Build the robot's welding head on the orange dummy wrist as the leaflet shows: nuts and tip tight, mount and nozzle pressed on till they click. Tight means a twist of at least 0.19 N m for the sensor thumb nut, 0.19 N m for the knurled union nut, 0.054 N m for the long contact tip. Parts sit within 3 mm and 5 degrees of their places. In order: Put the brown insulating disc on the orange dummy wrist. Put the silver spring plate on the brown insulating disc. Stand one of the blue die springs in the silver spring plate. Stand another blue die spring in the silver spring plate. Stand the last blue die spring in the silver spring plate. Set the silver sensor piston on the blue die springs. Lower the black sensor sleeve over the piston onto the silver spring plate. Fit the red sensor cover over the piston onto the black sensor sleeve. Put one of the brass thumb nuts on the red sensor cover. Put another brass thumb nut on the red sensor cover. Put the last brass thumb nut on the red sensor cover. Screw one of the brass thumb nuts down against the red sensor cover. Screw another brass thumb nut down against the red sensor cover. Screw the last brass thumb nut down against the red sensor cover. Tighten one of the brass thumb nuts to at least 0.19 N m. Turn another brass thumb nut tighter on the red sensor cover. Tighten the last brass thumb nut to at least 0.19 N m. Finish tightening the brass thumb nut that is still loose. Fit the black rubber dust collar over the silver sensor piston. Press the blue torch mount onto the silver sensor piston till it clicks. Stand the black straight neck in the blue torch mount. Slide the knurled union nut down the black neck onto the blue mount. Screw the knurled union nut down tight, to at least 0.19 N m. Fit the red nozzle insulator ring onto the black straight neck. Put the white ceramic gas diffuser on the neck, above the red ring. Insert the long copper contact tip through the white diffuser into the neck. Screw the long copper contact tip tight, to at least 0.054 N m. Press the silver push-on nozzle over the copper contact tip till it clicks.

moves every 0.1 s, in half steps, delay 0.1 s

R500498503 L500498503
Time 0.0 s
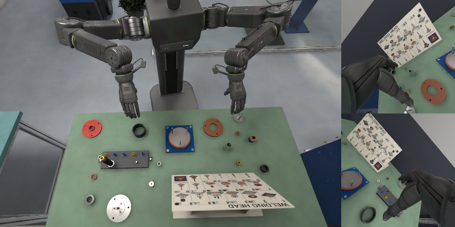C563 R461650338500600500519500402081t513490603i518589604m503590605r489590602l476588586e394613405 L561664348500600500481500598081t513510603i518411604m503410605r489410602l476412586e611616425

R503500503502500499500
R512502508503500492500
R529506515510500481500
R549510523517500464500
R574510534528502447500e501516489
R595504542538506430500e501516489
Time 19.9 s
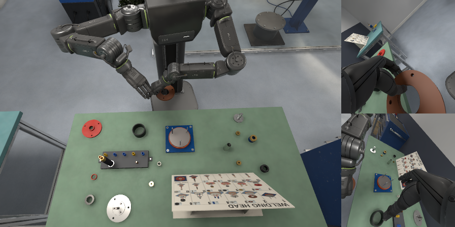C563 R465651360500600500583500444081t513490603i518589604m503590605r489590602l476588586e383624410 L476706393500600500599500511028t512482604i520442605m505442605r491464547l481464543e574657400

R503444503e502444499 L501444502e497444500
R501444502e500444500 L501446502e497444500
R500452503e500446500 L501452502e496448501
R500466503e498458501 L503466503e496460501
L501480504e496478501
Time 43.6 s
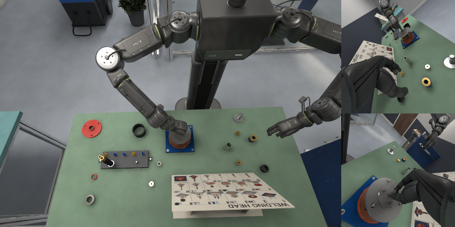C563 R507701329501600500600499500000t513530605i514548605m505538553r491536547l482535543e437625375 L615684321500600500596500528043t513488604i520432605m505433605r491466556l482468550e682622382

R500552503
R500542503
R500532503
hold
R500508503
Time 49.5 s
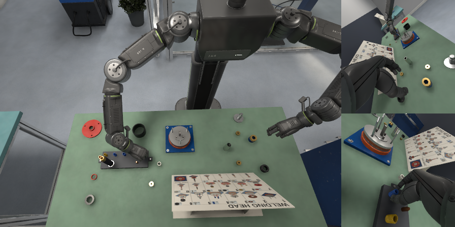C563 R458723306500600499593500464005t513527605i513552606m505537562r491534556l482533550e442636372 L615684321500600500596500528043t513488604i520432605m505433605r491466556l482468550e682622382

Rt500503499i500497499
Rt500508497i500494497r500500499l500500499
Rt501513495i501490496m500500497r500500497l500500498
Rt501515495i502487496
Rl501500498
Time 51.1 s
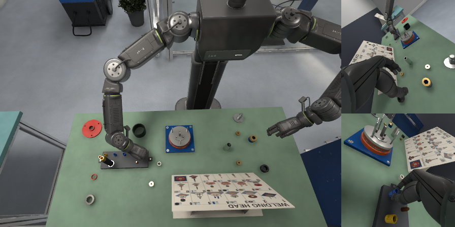C563 R458722306500600499593500464002t513529605i513550606m505537554r492535549l482534543e441636372 L615684321500600500596500528043t513488604i520432605m505433605r491466556l482468550e682622382

R519432513e477456522
R550430531502504499500
R584436551502506499500
R610444566502508499500
R625450574502510499500
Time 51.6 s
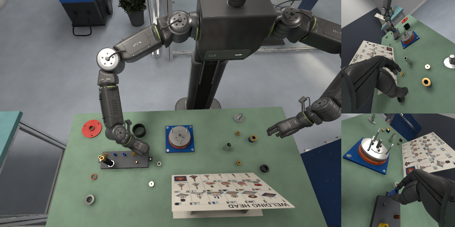C563 R464709309500600500593500462002t513529605i513550606m505538553r492535548l482535543e436627378 L615684321500600500596500528043t513488604i520432605m505433605r491466556l482468550e682622382

R632452576502510499500
R636452578502510499500
R636454578502510499500
R633460578502510499500
R628470574500510497500
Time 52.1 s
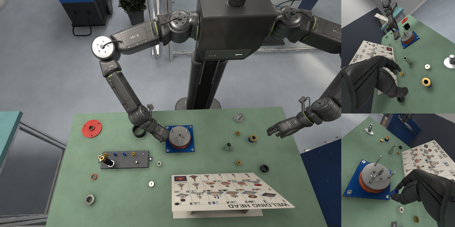C563 R489700323498600501590502456002t513529605i513550606m505538553r492535548l482535543e432621386 L615684321500600500596500528043t513488604i520432605m505433605r491466556l482468550e682622381

R605494563500508497500e507508478
R568524542
R534536521
hold
R504514505
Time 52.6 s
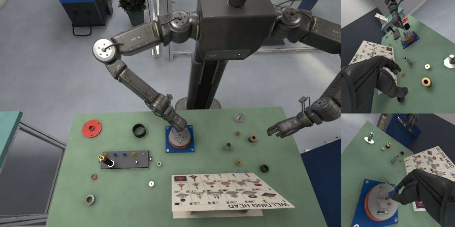C563 R507700334499600501588501452002t513529605i513550606m505538553r492535548l482535543e434623383 L615684321500600500596500528043t513488604i520432605m505433605r491466556l482468550e682622381

hold
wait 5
R498500501
hold
hold
R500500500
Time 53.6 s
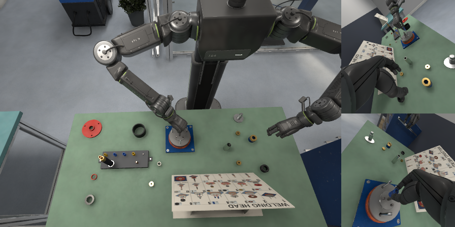C563 R507702334499600501588501452002t513529605i513550606m505538553r492535548l482535543e434624383 L615684321500600500596500528043t513488604i520432605m505433605r491466556l482468550e682622382

hold
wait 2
R498502504496500495500
R495506507492500491500
R494514508491500489500
R494522508491500489500
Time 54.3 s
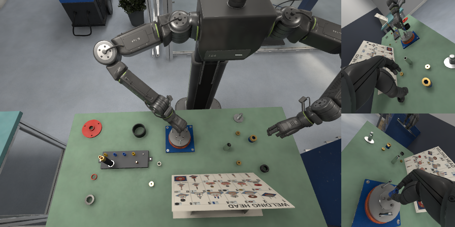C563 R507703334502600499588498452002t513529605i513550606m505538553r492535548l482535543e434624383 L615684321500600500596500528043t513488604i520432605m505433605r491466556l482468550e682622382

R497532505
R498540504
R500540503
R500534503
R500526503
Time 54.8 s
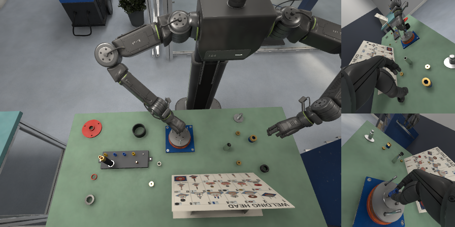C563 R507710335506600496587493452002t513529605i513550606m505538553r492535548l482535543e434626383 L615684321500600500596500528043t513488604i520432605m505433605r491466556l482468550e682622381

R500522503
hold
R501508502
hold
hold
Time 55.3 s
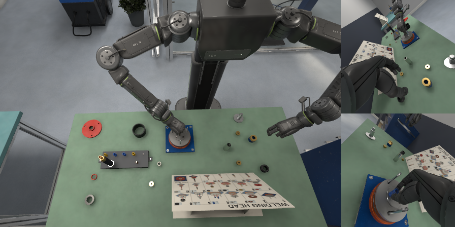C563 R507714335506600496587493452002t513529605i513550606m505538553r492535548l482535543e435628382 L615684321500600500596500528043t513488604i520432605m505433605r491466556l482468550e682622382

hold
Rt501510497i502490497r500501499
Rt500503499i500497499r500500499
Rt500499500i500501500r500499500
Rt500499500r500500501
Rt500498500i500502500
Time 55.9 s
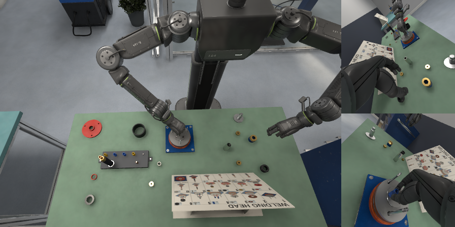C563 R507714335506600496587493452004t513528605i513551606m505538553r492535547l482535543e435628382 L615684321500600500596500528043t513488604i520432605m505433605r491466556l482468550e682622381

Rt500498500i499502500
R500500503t500494500i499505500m500500501r500499501l500500501
Rm500497503r500499504
Rt500497500m500499503l500499503
Rm500499506l501497504
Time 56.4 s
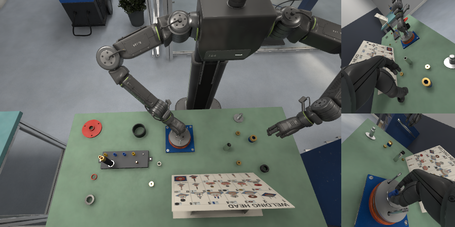C563 R507714335506600496588493452011t512523605i512555606m505537554r492535549l482535543e435628382 L615684321500600500596500528043t513488604i520432605m505433605r491466556l482468550e682622382

Rr500500502l501498505
Rl500500503
Rm500500502r500500502l500500502
Rm500500502
Rr500500502l500500501
Rm500500502
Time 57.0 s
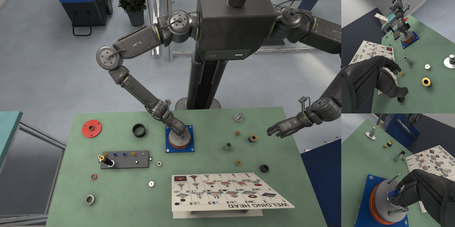C563 R507714335506600496588493452012t512522605i512557606m506536561r492534555l482533549e435628382 L615684321500600500596500528043t513488604i520432605m505433605r491466556l482468550e682622382

Rr500499501
Rm500501501
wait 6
R500476503
R498452504t500499499i500500499
R495428504i500501499
R491418505500502500500t500499500
